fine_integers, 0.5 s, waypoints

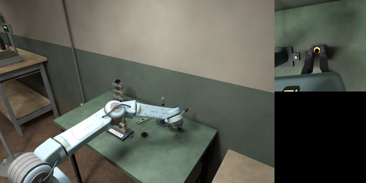R 828 -187 18, 58 8 -81, 12 -99 0, 15. Base. Camera -26 -592 767, 67 58 -47, 63 -77 -5
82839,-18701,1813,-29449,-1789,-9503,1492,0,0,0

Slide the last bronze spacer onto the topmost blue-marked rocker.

79821,-15011,7525,-29478,-1614,-9538,0,13,0,-1
